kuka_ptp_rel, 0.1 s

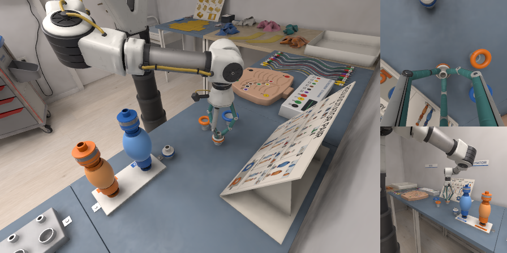R joints 68 27 -86 73 -107 79 120, 567 -75 60, 0 -1 -100, -29 96 0, 15, tips 0 -15 198, 11 7 198, -12 8 198. Torso joints 473. Base. Camera 844 -484 540, -54 52 -67, 73 68 -6

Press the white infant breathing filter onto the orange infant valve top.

PTP_REL {A1 1.40, A2 1.93, A3 0.05, A4 1.23, A5 1.27, A6 0.86, A7 -0.87}
GRIP(0.4)
